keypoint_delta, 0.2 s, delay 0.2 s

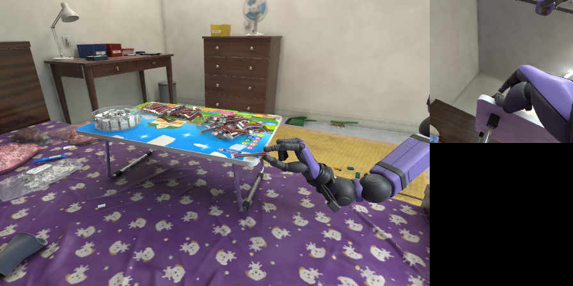R 130 273 551, -100 1 3, 0 -100 1, 0, tips 16 44 121, 16 65 122, 6 35 81, -8 30 71, -17 31 63. Base. Camera 494, 0 40 92, 100 1 0

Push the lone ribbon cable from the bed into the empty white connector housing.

R500498500t499502500i499500500m501499498r500500499l501500500 B500500500
